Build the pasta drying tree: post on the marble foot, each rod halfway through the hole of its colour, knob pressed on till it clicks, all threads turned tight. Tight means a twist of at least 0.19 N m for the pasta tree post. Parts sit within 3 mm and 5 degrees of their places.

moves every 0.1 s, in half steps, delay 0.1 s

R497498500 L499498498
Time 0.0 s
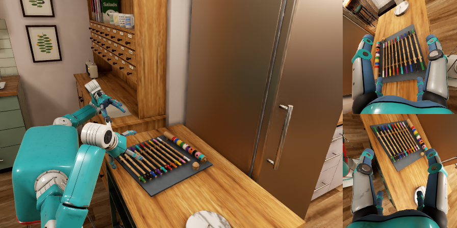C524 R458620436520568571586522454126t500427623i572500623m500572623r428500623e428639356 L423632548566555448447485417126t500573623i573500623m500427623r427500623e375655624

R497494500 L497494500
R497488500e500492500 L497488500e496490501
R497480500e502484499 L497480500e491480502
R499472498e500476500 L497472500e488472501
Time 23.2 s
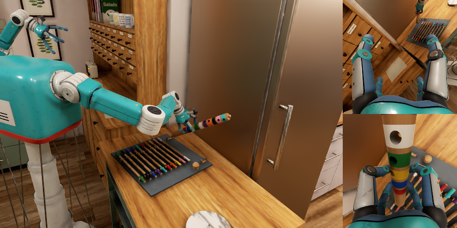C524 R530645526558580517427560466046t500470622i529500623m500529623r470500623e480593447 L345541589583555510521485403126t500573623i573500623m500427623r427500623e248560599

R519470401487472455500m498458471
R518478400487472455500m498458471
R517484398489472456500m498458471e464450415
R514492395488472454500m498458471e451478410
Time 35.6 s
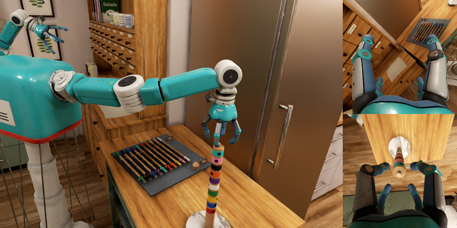C524 R539597412500600500591500459061t500463623i537500623m500537623r462500623e469561418 L345541589583555510521485403126t500573623i573500623m500427623r427500623e248560599

R500552497
R500544500
R500532500
R499514498
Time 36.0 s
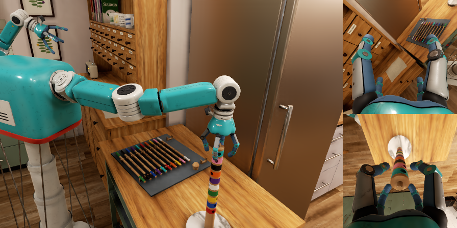C524 R539607412500600500591500459061t500463623i537500623m500537623r462500623e468566416 L345541589583555510521485403126t500573623i573500623m500427623r427500623e248560599

R499502498
hold
hold
R500498500t500505500i496500500m500495500r504500500
R498500501t500512500i488500500m500488500r512500500
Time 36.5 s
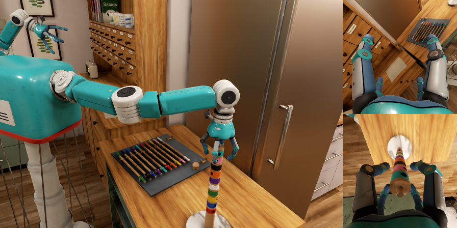C524 R539609412500600500591500459061t500463623i537500623m500537623r462500623e468566416 L345541589583555510521485403126t500573623i573500623m500427623r427500623e248560599

Rt500513500i488500500m500488500
R499498498t500513500i488500500m500487500r512500500
Rt500506500i494500500m500494500r505500500
Rt500504500i494500500m500494500r505500500
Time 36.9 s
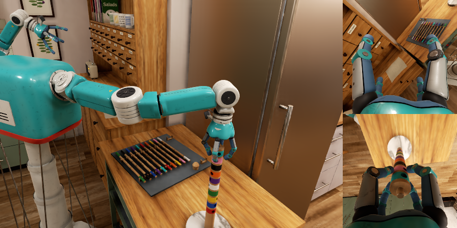C524 R539609412500600500591500459037t500475624i526500623m500526624r473500623e468566416 L345541589583555510521485403126t500573623i573500623m500427623r427500623e248560599

Rt500503499i498500499m500497499r502500499
Rt500511495i486500494m500485494r513500495
Rt500519490i476500487m500475486r523500488
R499498498500508500500t500520489i474500486m500473485r524500487
R499496498500544500500t500516492i479500490m500478489r518500491
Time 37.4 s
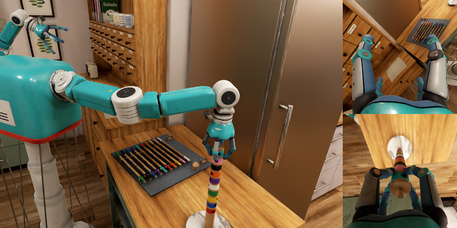C524 R539609412500600500590500457029t500479623i522500623m500521623r479500622e468566416 L345541589583555510521485403126t500573623i573500623m500427623r427500623e248560599

R499496498501584502500t500514494i482500492m500482491r515500493
R499496498501602502500m500481491r516500493e501508502
R499496498501606502500t500517492i478500489m500478488r519500491
R500496497501606502500t500515493i481500491m500481490r516500493
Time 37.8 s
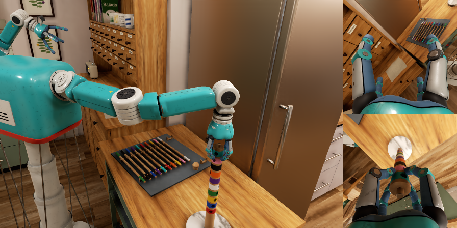C524 R539609412500600501542501409030t500478623i522500623m500521623r479500622e468568416 L345541589583555510521485403126t500573623i573500623m500427623r427500623e248560599

R500496497500606500500m500481491
R499496498500606500500m500480490r517500492e500510500 Le500500500
R499496498501606502500t500517491i478500489m500478488r519500490
R500498497501606502500t500519490i476500487m500476486r522500488
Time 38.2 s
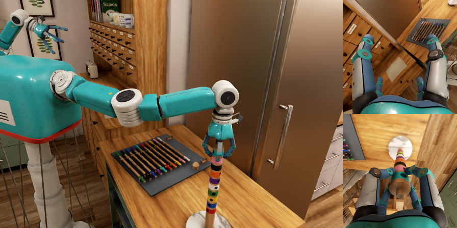C524 R539609412500600501465501407030t500478623i522500623m500521623r479500622e468569416 L345541589583555510521485403126t500573623i573500623m500427623r427500623e248560599

R500496497501606502500t500517492i479499490m500478489r519499491
R499496498501608502500t500519490i476499487m500475486r522499488
R500496497500608503500t500520489i475499486m500474485r524499487e502508503
R500496497500606503500i475499486
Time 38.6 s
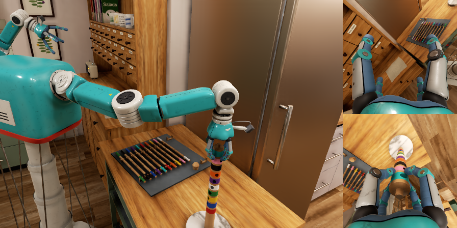C524 R539609412500600500408500460029t500479623i522500622m500521623r479500622e468570416 L345541589583555510521485403126t500573623i573500623m500427623r427500623e249560599

R499496498500606500500t500518491i478499489m500476488r521499489
R499496496500606500500t500520489i474499486m500473484r524499486
R499496496501608502500t500521489i474499486r525499486
R499496498501608502500i474499486r525499486
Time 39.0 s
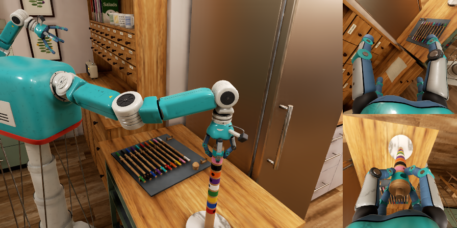C524 R539609412500600500407500538029t500479623i522500622m500521623r479500622e468571417 L345541589583555510521485403126t500573623i573500623m500427623r427500623e249561599

R499496498501606502500i474499486r525499486
R498496497501606502500
R498496497501608502500t500518490i477499488m500475486r522499488
R499496498501606502500t500520489i475499486m500473484r524499486e503494500
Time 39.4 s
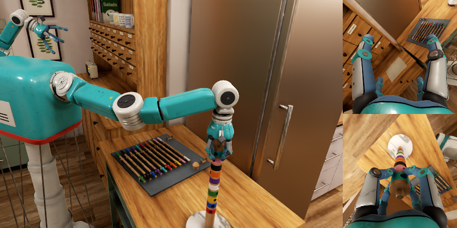C524 R539609412500600500462500593029t500479623i522500622m500521623r479500622e469572417 L345541589583555510521485403126t500573623i573500623m500427623r427500623e249561599

R498496497501606502500i475499487r524499487
R498496497501608502500t500518491i478499489m500476487r521499489
R499496498501608502500t500520490i475499487m500473485r524499487
R499496498501606502500t500521489i473499485m500472483r525499486e503494500
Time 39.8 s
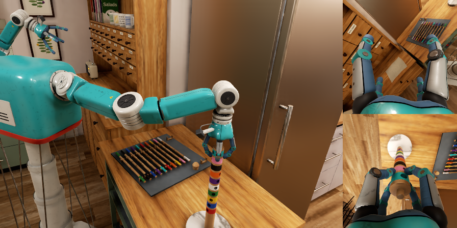C524 R539609412500600500540500592029t500479623i522500622m500522623r479500622e469572417 L345541589583555510521485403126t500573623i573500623m500427623r427500623e248560599

R499496498501606502500i473499485r525499486
R499496498501606502500t500518491i477499488m500475486r521499489
R499496498501600502500t500519490i475499487m500473485r523499488
R499496498500562500500t500515493i482499491m500480490r516499492
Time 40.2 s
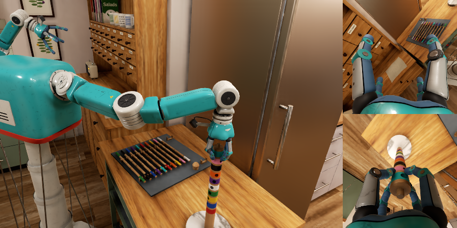C524 R539609412499600500589501546029t500479623i522500622m500522623r479500622e469571417 L345541589583555510521485403126t500573623i573500623m500427623r427500623e248560599

R499496498500522500500i482499491r516499492
Ri481499491r516499492
Rt500516492i480499490m500478489r518499491
Rt500513494i483499492m500482491r515499493
Rt500504498i494500498m500494498r505500498
Rt500499500i501500500m500501500r499500500
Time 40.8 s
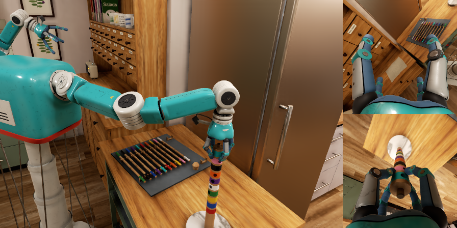C524 R539609412499600500596501529032t500478623i523500623m500523623r478500622e469572417 L345541589583555510521485403126t500573623i573500623m500427623r427500623e248560599

Rt500498500i502500500m500502500r498500500
Rt500497500i503500500m500503500r497500500
R499498498t500496500i504500500m500504500r496500500
Rt500491500i509500500m500509500r491500501
Ri507500500
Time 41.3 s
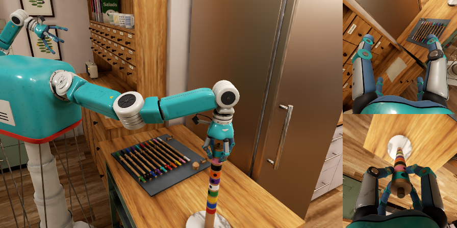C524 R539609412500600500596501529041t500473623i528500623m500527623r474500622e469572417 L345541589583555510521485403126t500573623i573500623m500427623r427500623e248560599

hold
Rr496500500
Ri501500500r498500500
hold
hold
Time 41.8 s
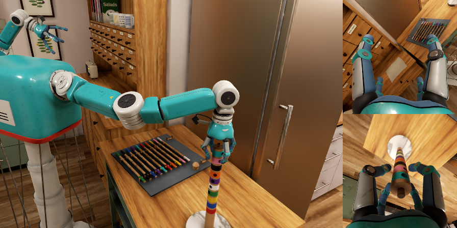C524 R539609412500600500596501529053t500467623i533500623m500533623r467500623e469572417 L345541589583555510521485403126t500573623i573500623m500427623r427500623e248560599

hold
R500498500502494499500
R500498500502456499500
R499498498499414498500
R499498498499394498500
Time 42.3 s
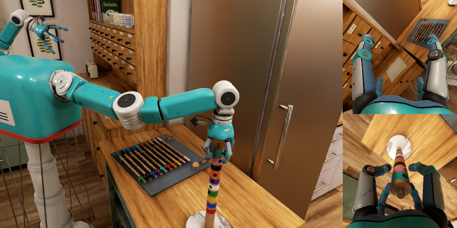C524 R539609412500600500582500558053t500467623i533500623m500533623r467500623e469571417 L345541589583555510521485403126t500573623i573500623m500427623r427500623e248560599

R500498500499390498500
R500496500499388498500
R500496500499390498500
R500498500500390497500
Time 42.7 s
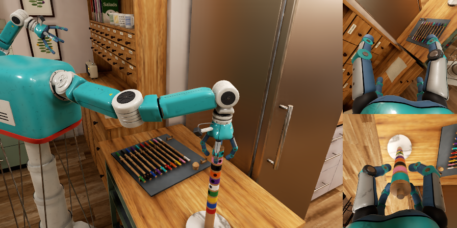C524 R539609412500600500523500597053t500467623i533500623m500533623r467500623e468569416 L345541589583555510521485403126t500573623i573500623m500427623r427500623e248560599

R499498498499390498500
R499498498499390498500e499502498
R500498500499390498500
R500500500499390498500
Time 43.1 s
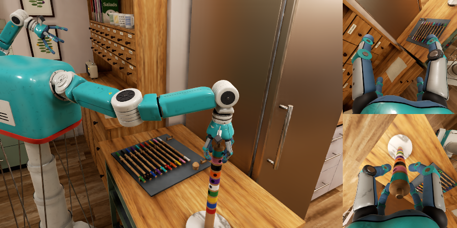C524 R539609412500600500444500583053t500467623i533500623m500533623r467500623e468568416 L345541589583555510521485403126t500573623i573500623m500427623r427500623e248560599

R500498500499390498500
R499498498502390499500
R499498498500390500500
R500498500499390498500
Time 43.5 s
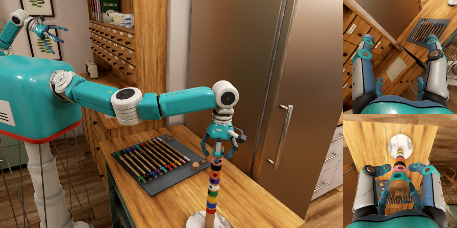C524 R539609412500600500401500516053t500467623i533500623m500533623r467500623e468567415 L345541589583555510521485403126t500573623i573500623m500427623r427500623e248560599

R500496500500390497500
R500496500500390497500
R502498499499390498500
R500498500499390498500e501506502
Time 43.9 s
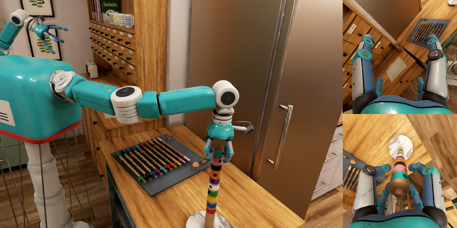C524 R539609412500600500428500430053t500467623i533500623m500533623r467500623e468566416 L345541589583555510521485403126t500573623i573500623m500427623r427500623e248560599

R499498498500390497500
R499500498500390497500
R499498498499390498500
R500496500499390498500
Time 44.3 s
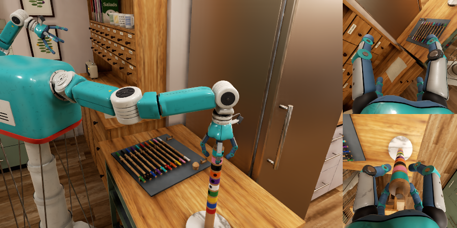C524 R539609412500600500502500400053t500467623i533500623m500533623r467500623e467566415 L345541589583555510521485403126t500573623i573500623m500427623r427500623e248560599

R500498500499388498500
R500498500499390498500
R499498498499390498500
R499498498500390500500
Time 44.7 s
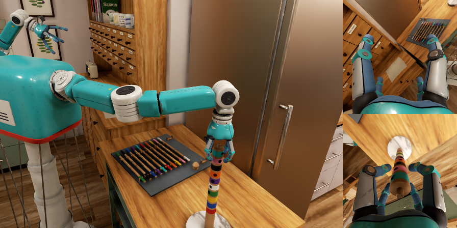C524 R539609412500600500568500427053t500467623i533500623m500533623r467500623e467565415 L345541589583555510521485403126t500573623i573500623m500427623r427500623e248560599

R500498500500398500500
R500498500500436500500
R500498500500476500500
hold
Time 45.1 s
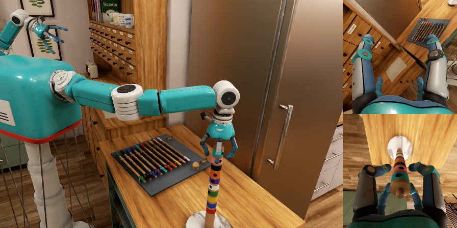C524 R539609412499600500598501478053t500467623i533500623m500533623r467500623e468564416 L345541589583555510521485403126t500573623i573500623m500427623r427500623e248560599

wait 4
R500498500
hold
hold
Rt500508500i492500500m500491500r508500500
Rt500512500i488500500m500488500r512500500
Rt500511500i488500500m500488500r512500500
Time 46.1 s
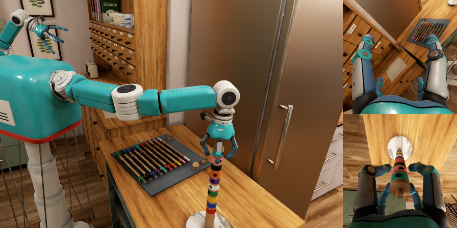C524 R539609412499600500598501478046t500471623i530500623m500530623r470500623e468564416 L345541589583555510521485403126t500573623i573500623m500427623r427500623e248560599

R502498499t500510496i485500495m500485494r515500495
Rt500522488i469500482m500468481r531500482
Ri471500482m500471482r529500482
Rt500520489i473500484m500473484r527500484
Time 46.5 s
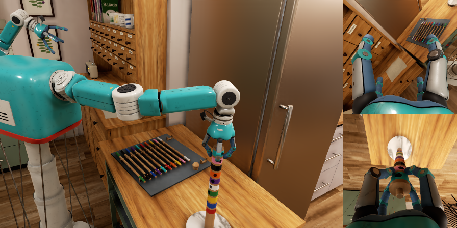C524 R539609412499600500598501478030t500478622i521500622m500521622r478500622e468564416 L345541589583555510521485403126t500573623i573500623m500427623r427500623e248560599

Rt500525485i467500478m500467478r533500478
Rt500526484i465500475m500465475r535500475
Rt500527483i465500474r536500474
hold
Ri465500475
R500496500500526500500
R499496498500568500500e498506497
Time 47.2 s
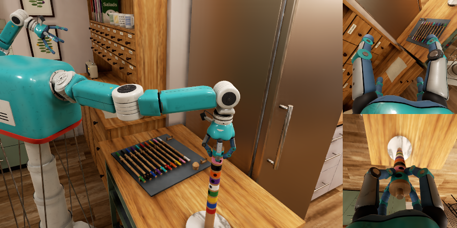C524 R539610412499600500597501476029t500479622i521500622m500521622r479500622e468564416 L345541589583555510521485403126t500573623i573500623m500427623r427500623e248560599

R499496498500598500500
R500496500501608502500t500521488i471499482m500470482r530499481
R499496498501612502500t500519490i474499485m500474485r526499485
R500496500501612502500i474499485r527499485
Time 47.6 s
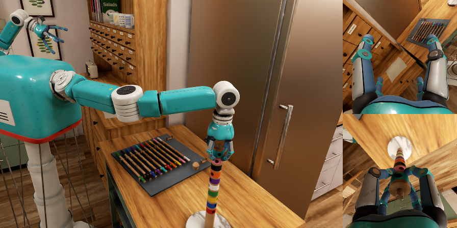C524 R539610412500600501557501418029t500479622i521500622m500521622r479500622e468565416 L345541589583555510521485403126t500573623i573500623m500427623r427500623e248560599

R500496500501610502500i473499485r527499484e497508500
R499496498501610502500
R500496500501612502500
R500496500500612503500
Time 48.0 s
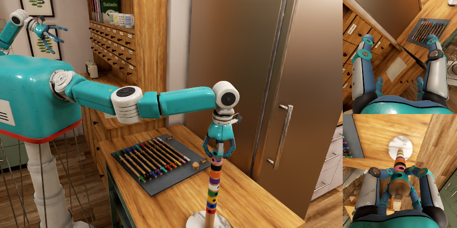C524 R539610412500600501478501402029t500479622i521500622m500521622r479500622e468566415 L345541589583555510521485403126t500573623i573500623m500427623r427500623e248560599

R500496500501610502500
R500496500501610502500i474499485r527499484
R499496498501610502500t500521489i472499483m500472483r529499482e503506500
R500496500501610502500t500520490i473499485m500473485r527499484
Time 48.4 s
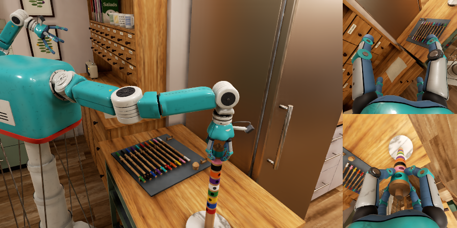C524 R539610412500600500409500459029t500479622i521500622m500521622r479500622e468567416 L345541589583555510521485403126t500573623i573500623m500427623r427500623e248560599

R500496500501610502500t500519490i474499485m500474485r527499484
R500496500501610502500t500520489i472499483m500472483r529499482
R500496500501610502500t500523487i469499480m500469480r532499479e501506502
R500496500501610502500t500520489i473499484m500472484r528499483
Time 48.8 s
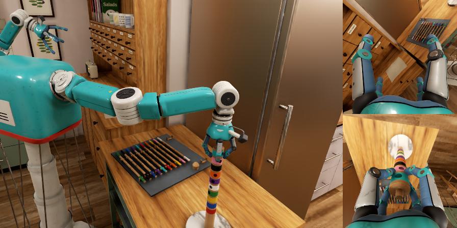C524 R539610412500600500408500539029t500479622i521500622m500521622r479500622e468567416 L345541589583555510521485403126t500573623i573500623m500427623r427500623e248560599

R500496497501612502500t500522487i469499480m500469480r531499479
R500496497501610502500t500525485i467499477m500466477r534499476
R500496500501610502500t500526484i465499475m500465475r536499474e504510502
R499496498501610502500i465499475m500464475r536499474
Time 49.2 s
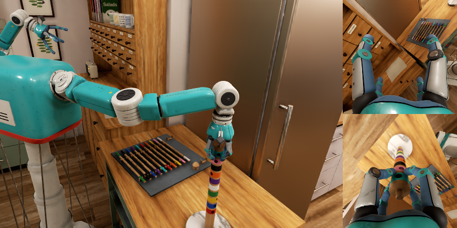C524 R539610412500600500466500594029t500479622i521500622m500521622r479500622e468569416 L345541589583555510521485403126t500573623i573500623m500427623r427500623e248560599

R500496497501610502500i465499475r536499474
R500496497501612502500i465499475r536499474
R500496497501612502500i465499475r535499474
R500496497501610502500i465499475r535499474
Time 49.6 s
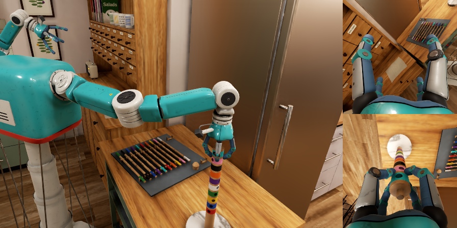C524 R539610412500600500546500589029t500479622i521500622m500521622r479500622e468570416 L345541589583555510521485403126t500573623i573500623m500427623r427500623e248560599

R500496497501610502500i465499475r535499474e502512506
R500496497501610502500i465498475r535498474
R499496498501586502500i465498475r535498474
R500496497500542500500i465498475r535498474
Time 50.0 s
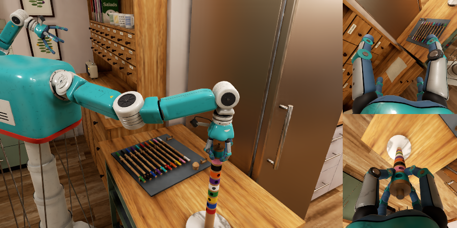C524 R539610412500600500594500533029t500479622i521500622m500521622r479500622e469572417 L345541589583555510521485403126t500573623i573500623m500427623r427500623e248560599

Ri465498475r536498474
Rt500524486i467498478m500467478r533498478
R500496497500500500500t500526484i464498475m500464475r536498474
Ri464498475r536498474
Rt500514494i480499490m500480490r521499490
Rt500499500i499500500m500499500r501500500
Rt500498500i501500500m500501500r499500500
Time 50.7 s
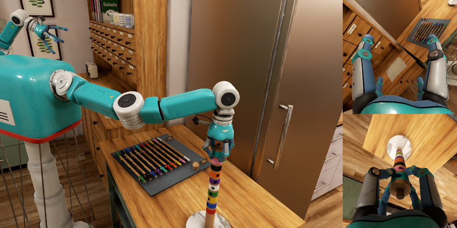C524 R539610412500600500596500528030t500478622i522500622m500521622r479500622e469572417 L345541589583555510521485403126t500573623i573500623m500427623r427500623e248560599

Rt500498500i502500500m500502500r498500500
Rt500497499i503500499m500503499r497500499
R499498498t500492500i508500500m500509500r491500500
Rt500491500i509500500m500509500
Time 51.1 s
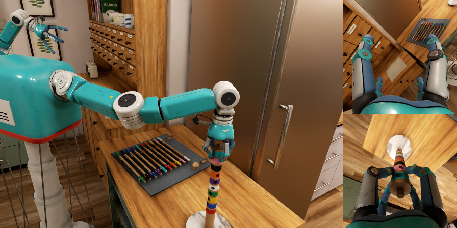C524 R539610412500600500596500528036t500475622i525500622m500524622r476500622e469572417 L345541589583555510521485403126t500573623i573500623m500427623r427500623e248560599

Rt500494501r492500501
Rt500497501
Ri501500500
hold
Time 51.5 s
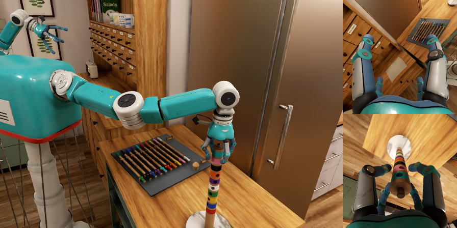C524 R539610412500600500596500528053t500467623i533500623m500533623r467500623e469572417 L345541589583555510521485403126t500573623i573500623m500427623r427500623e248560599

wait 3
R500498500500476500500
R500498500499432498500
R500496500499400498500
R500496500499392498500
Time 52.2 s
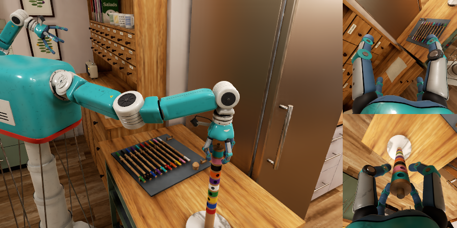C524 R539610412500600500581500558053t500467623i533500623m500533623r467500623e469570417 L345541589583555510521485403126t500573623i573500623m500427623r427500623e248560599

R500498500499390498500
R499498498499390498500
R499498498502390499500
R500498500500390500500e498502501
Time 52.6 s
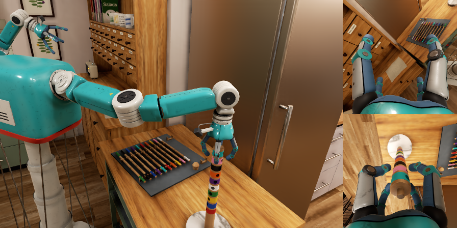C524 R539610412500600500523500597053t500467623i533500623m500533623r467500623e468569416 L345541589583555510521485403126t500573623i573500623m500427623r427500623e248560599

R500498500499390498500
R500498500499390498500
R499498498499390498500
R499498498500390497500
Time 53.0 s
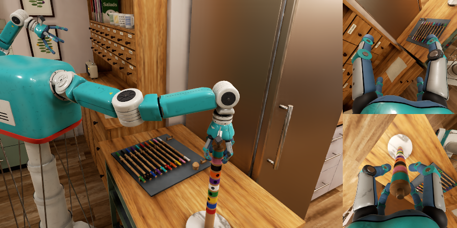C524 R539610412500600500436500577053t500467623i533500623m500533623r467500623e468568416 L345541589583555510521485403126t500573623i573500623m500427623r427500623e248560599

R500498500500390497500
R500498500499390498500
R500498500499390498500
R500498500499390498500
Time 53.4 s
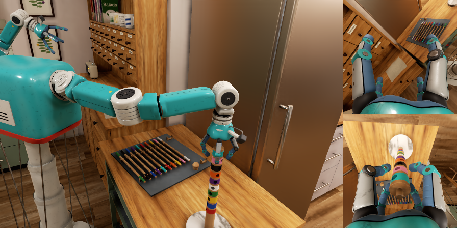C524 R539610412500600500400500505053t500467623i533500623m500533623r467500623e468567415 L345541589583555510521485403126t500573623i573500623m500427623r427500623e248560599

R500498500499388498500
R499496498499390498500e503504500
R499496498502390499500
R499498498502390499500
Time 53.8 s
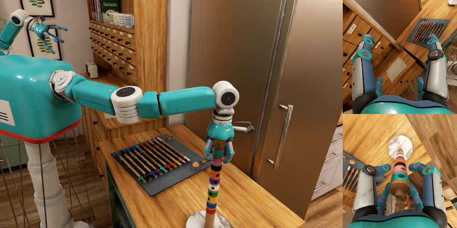C524 R539609412500600500422500438053t500467623i533500623m500533623r467500623e468566416 L345541589583555510521485403126t500573623i573500623m500427623r427500623e248560599

R500498500499390498500
R500498500499390498500
R500498500499390498500
R499498498500390497500
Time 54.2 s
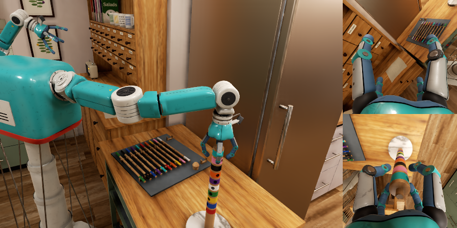C524 R539609412500600500502500400053t500467623i533500623m500533623r467500623e468565416 L345541589583555510521485403126t500573623i573500623m500427623r427500623e248560599

R499498498500388497500
R499498498499390498500
R500498500499390498500
R500498500499390498500
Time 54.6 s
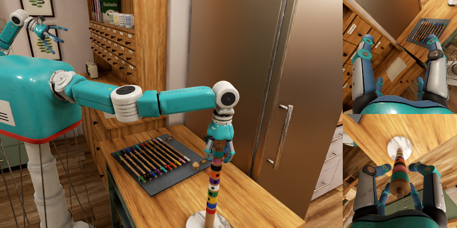C524 R539609412500600500575500434053t500467623i533500623m500533623r467500623e467564415 L345541589583555510521485403126t500573623i573500623m500427623r427500623e248560599

R500498500500414500500
R499498498500458500500
hold
hold
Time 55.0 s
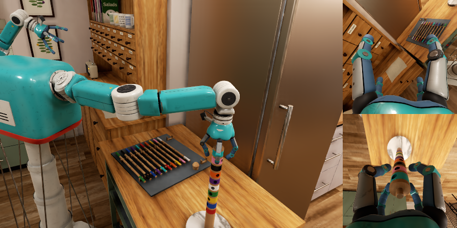C524 R539610412500600500597500478053t500467623i533500623m500533623r467500623e468564416 L345541589583555510521485403126t500573623i573500623m500427623r427500623e248560599

hold
Rt500509500i492500500m500493500r508500500
Rt500512500i489500500m500489500r512500500
Rt500512500i489500501m500489501r512500500
Rt500505498i493500498m500493498r508500497
